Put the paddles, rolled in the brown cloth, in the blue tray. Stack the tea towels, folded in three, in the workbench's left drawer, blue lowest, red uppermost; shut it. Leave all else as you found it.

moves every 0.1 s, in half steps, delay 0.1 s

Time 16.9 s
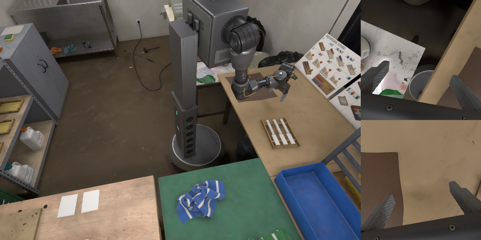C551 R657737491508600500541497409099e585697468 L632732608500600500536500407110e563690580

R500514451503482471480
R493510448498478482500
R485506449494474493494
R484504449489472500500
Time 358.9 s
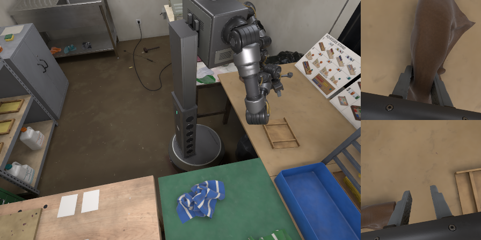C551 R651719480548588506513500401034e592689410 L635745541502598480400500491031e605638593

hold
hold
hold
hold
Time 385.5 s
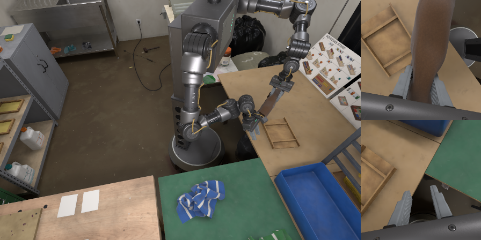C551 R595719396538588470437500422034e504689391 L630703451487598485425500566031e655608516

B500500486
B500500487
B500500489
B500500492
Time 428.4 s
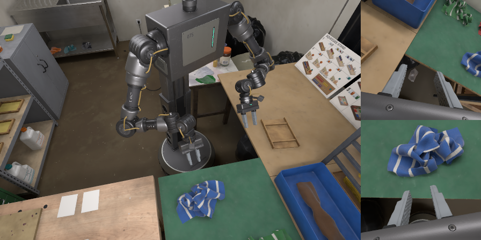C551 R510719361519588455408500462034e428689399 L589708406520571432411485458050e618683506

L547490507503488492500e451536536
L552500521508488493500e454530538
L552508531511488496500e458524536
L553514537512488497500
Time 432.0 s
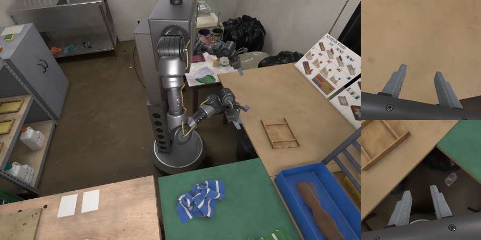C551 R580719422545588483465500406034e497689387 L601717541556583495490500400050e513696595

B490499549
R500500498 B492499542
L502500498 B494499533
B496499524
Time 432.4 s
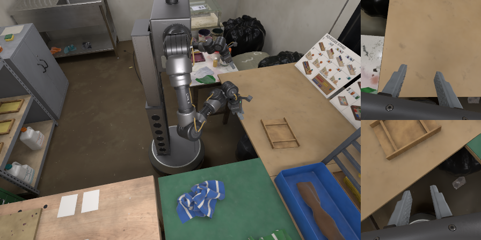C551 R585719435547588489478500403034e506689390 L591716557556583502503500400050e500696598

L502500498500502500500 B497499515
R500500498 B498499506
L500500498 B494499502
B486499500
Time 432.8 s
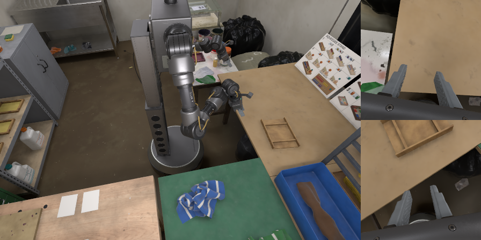C551 R586719440548588492482500402034e509689392 L587717562556583504507500400050e493697597

B476499498
B467500494
B459500491
B452500492
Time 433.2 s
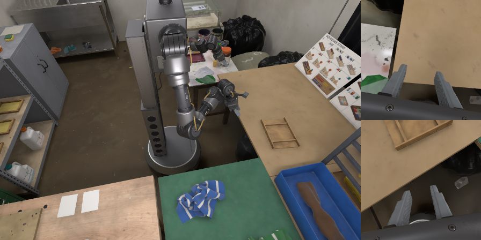C551 R578719441547588492484500401034e501689391 L577717563556583505508500400050e482696597

B446501492
B440501492
B436501494
B433501495
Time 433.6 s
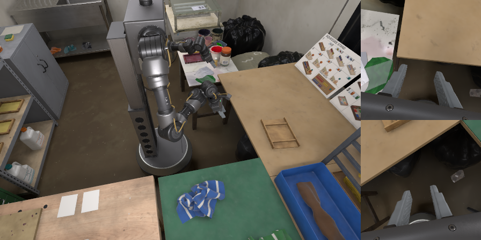C551 R555719439547588492483500401034e477689389 L554717560556583504508500400050e460696595

B432502495
B430502496
B431502499
B432501500
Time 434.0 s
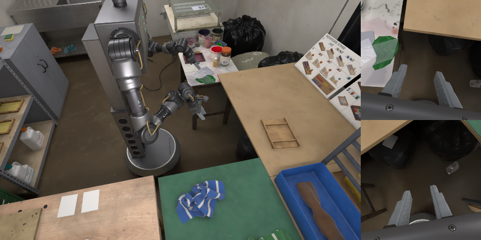C551 R524719435548588492482500402034e447689387 L524716557556582504507500400050e431696593

B435501501
B440501501
B445501501
B451501501
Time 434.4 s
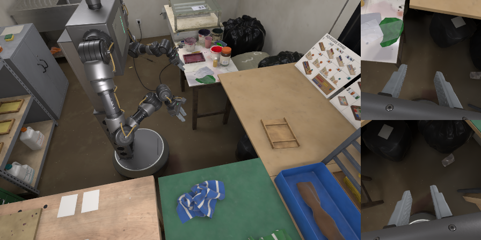C551 R492719433548587492482500402034e412689384 L493716554557582504506500400050e397696590

B458501502
B466501502
B473501503
B483501502
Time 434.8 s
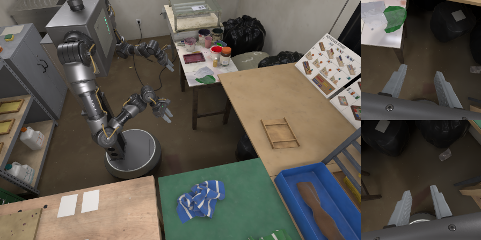C551 R476719432548587492482500402034e399689383 L477716553557582504506500400050e384696590

B492501502
B498501499
B499501492
B499501484
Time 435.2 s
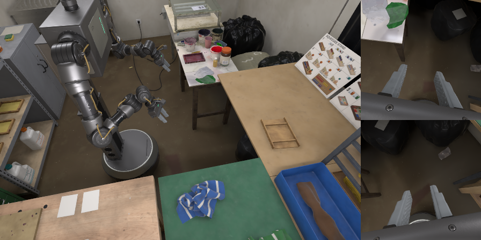C551 R472719432548587492482500402034e395689383 L472716553556582504507500400050e379696589

B497501477
R494498498 B496501470
L498498498 B495501464
B495501458
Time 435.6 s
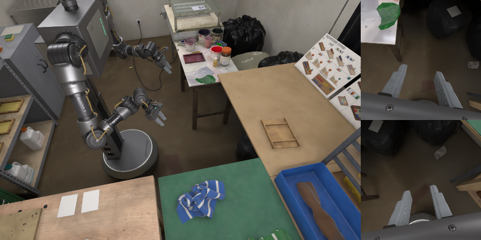C551 R467719425547588489476500403034e387689381 L475717546556583500500500400050e384696588

B494501453
R500500498 L502500498 B493501447
B492501441
B491502437
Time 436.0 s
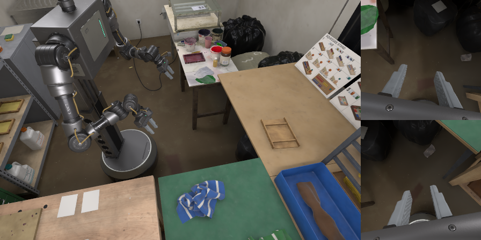C551 R451719408544588481460500408034e361689378 L480717526556583491484500401050e399696582

B490502433
B490502429
B490502426
B490502423
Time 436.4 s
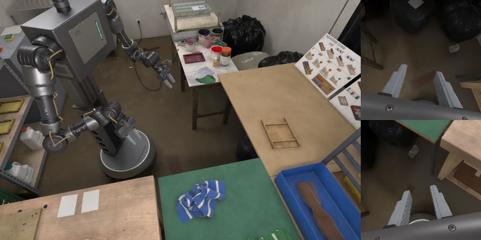C551 R426719391539588472442500419034e332689381 L479716500552583479463500407050e412696571

B490502420
R497500499 B490502420
B489502417
B489502419
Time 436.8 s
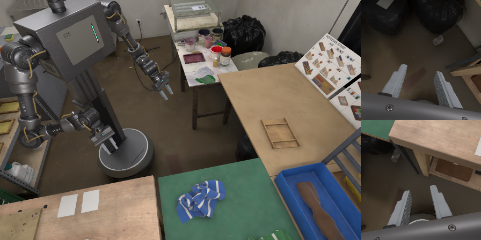C551 R398719378532588464426500433034e307689388 L474717473547583468444500417050e423696560

B489502417
B490502420
L500500500 B490502419
B490502422
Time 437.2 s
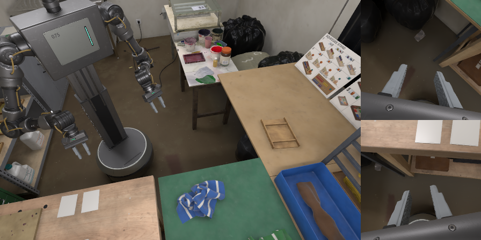C551 R359719373521588457410500457034e271689410 L458716443536583457423500436050e434696538

B490502424
B491502427
B492502430
R502500501 B492503435
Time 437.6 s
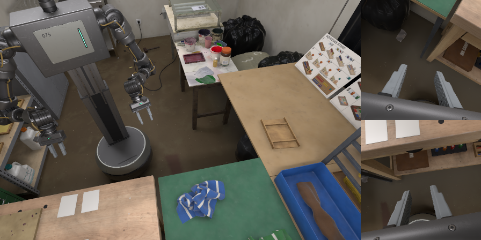C551 R330719376512588453403500476034e254689427 L441716424526583450412500453050e437696524

R503500499 B493503438
B494503444
L501500503 B494503449
B495503454
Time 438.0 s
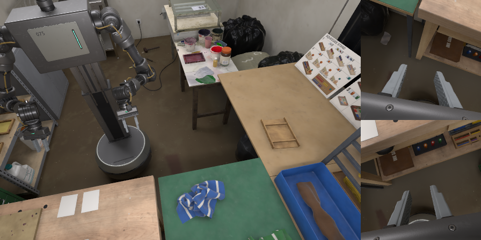C551 R305719383503588452400500495034e240689448 L423716410517583446404500471050e438696509

R502500501 B496502462
B497503466
B497502472
B498502479
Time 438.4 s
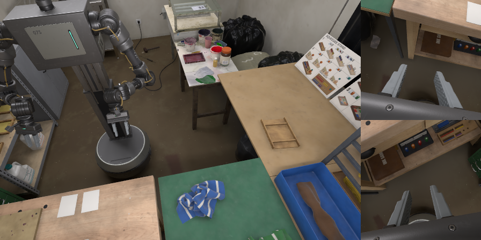C551 R289719391496588452400500508034e232689465 L409716402509583444401500484050e437696498

L502500500 B499502487
R502500500 B500502492
hold
hold
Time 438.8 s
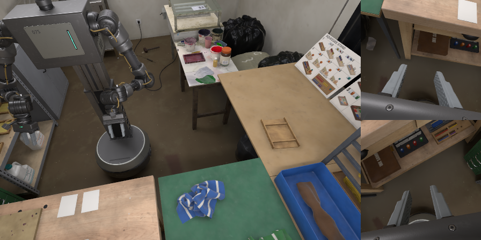C551 R285719393495588452401500511034e231689467 L406716401508583444401500487050e436696497

hold
hold
R500498500
hold
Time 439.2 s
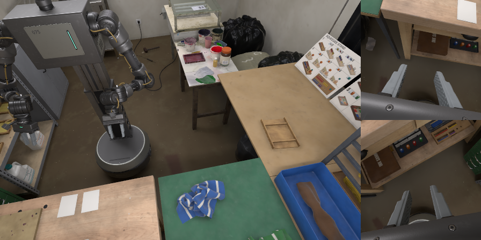C551 R285719393495588452401500511034e231689467 L406717400507583444401500487050e436696496

hold
hold
R500502500 L500502500 B500500500
R500508500e500508500 L500508500e500508500
R500518500e500518500 L500518500e500518500
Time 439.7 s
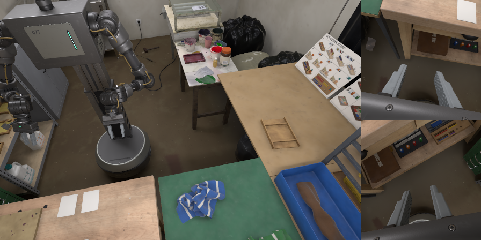C551 R285719393495588452401500511034e231689467 L406717400507583444401500487050e436696496

R500526500e498528500 L500526500e500530500
R500536500e498536500 L500536500e500538500
R500544500e500542502 L500544500e500542500
R500550500e503544504 L500550500e502542502
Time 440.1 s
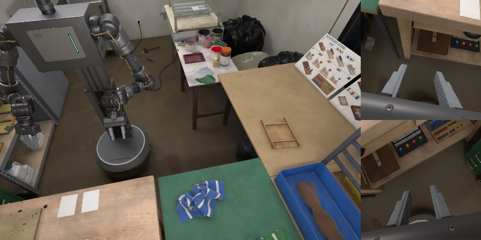C551 R285726393495588452401500511034e231697467 L406724400507583444401500487050e436704496

R500550500e501544504 L500550500e502542502
R500546500e500542502 L500546500e502542502
R500542500e500540502 L500542500e500540500
R500538500e500540500 L500538500e500540500
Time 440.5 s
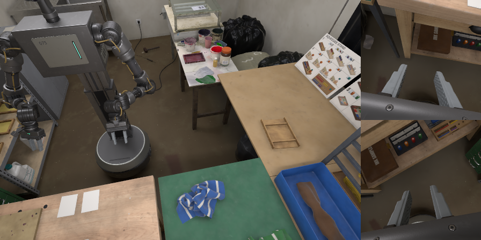C551 R285736393495588452401500511034e232704468 L406733400507583444401500487050e436711496

R500538500e500540500 L500538502e500540500
R500538500e498540498 L500538502e500540500
R500540500e500540500 L500542500e500540500
R500538500e500540500 L500540500e500540500
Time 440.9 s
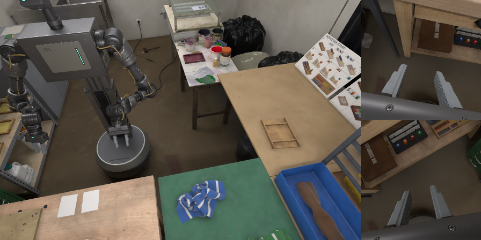C551 R285746393495588452401500511034e232715468 L406743400507583444401500487050e436722497

R500542500e500540502 L500540500e500540500
R500540500e500540500 L500540500e500540500
R500538502e498540500 L500538500e498540500
R500538500e498540500 L500538500e500540500
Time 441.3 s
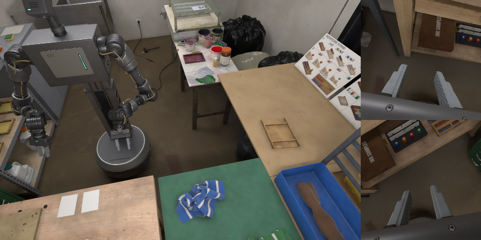C551 R285753393495588452401500511034e232722468 L406751400507583444401500487050e436729497

R500538500e500540498 L500538500e500542500
R500538500e500542498 L500540500e500542500
R500542500e500542500 L500542500e500542500
R500544500e500542502 L500544500e500542500
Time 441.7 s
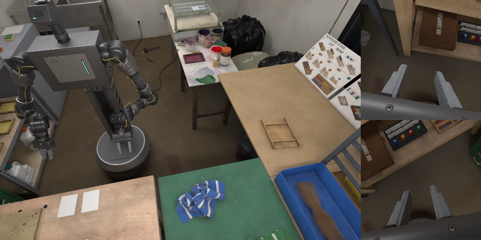C551 R285762393495588452401500511034e232731468 L406759400507583444401500487050e436737497

R500542500e500540500 L500540500e500540500
R500538500e500540500 L500538500e500540500
R500538500e500540500 L500538500e500540500
R500538500e500540500 L500540500e500540500
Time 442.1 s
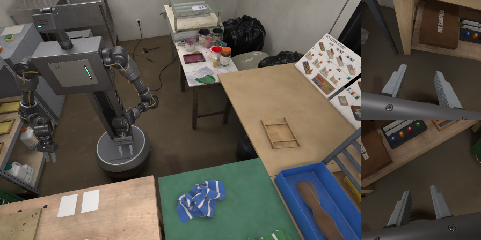C551 R285772393495588452401500511034e232742468 L406769400507583444401500487050e436749497

R500536500e499540496 L500536500e498542498
R500526500e497536494 L500526500e497540496
R500514500e497522496 L500514500e499524496
Le500508498
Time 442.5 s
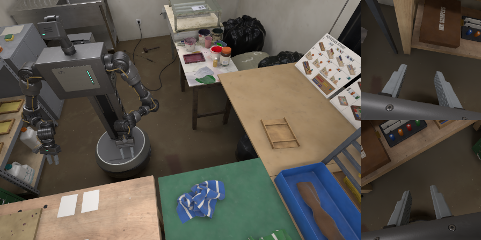C551 R285778393495588452401500511034e231748467 L406776400507583444401500487050e436755496

hold
hold
hold
R520502484496502487500 L504490497498504500500
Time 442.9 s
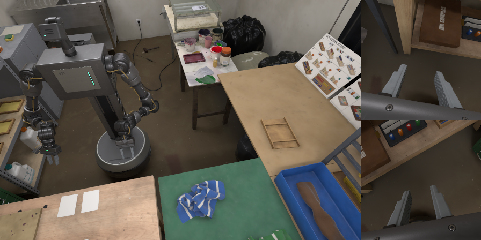C551 R285779393495588452401500511034e231749467 L406776400507583444401500487050e436756496

R539500467491506477503 L511480495496506499497
R545498462488508472500 L511476495496506501500
R539496463487508474500 L515478494496504499500
R523502479494506485500 L510488497498502500500
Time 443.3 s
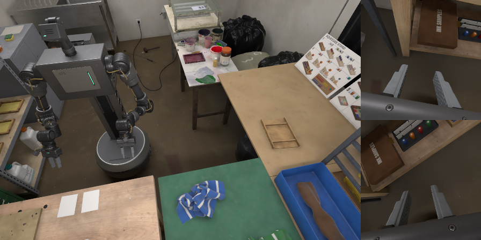C551 R294778386509583446403520515037e261760479 L408772399504581442400499492047e422760499

Re555508527
Re525502525
R496502499498500500500e536504535
R500500500e549504541
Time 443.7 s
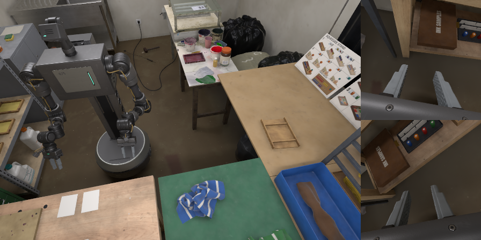C551 R294779385510583445404522516037e265761480 L408771399504581441400499492047e421760500

Re535502527
Re523500513
Re525502509
hold
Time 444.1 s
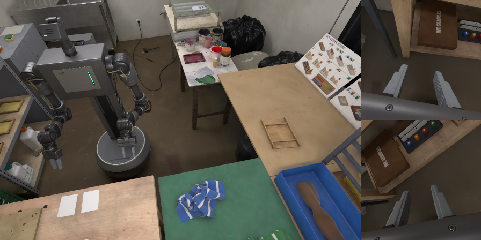C551 R294779385510583445404522516037e272762486 L409771399504581441400499492047e421760500

Re528500502
hold
R503500496500500498500e533500496 L502498498
R518500484496504487500e563498496 L504488497498504500500
